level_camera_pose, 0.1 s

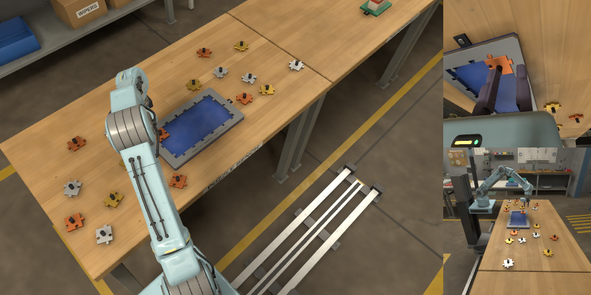R -268 977 751, 0 100 0, -65 1 76, 26. Base. Camera 1060, 1 84 55, 100 -1 0
R433744438500600500435501576026 B500500500

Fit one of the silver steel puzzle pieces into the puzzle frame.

R422744439500600500428501570026
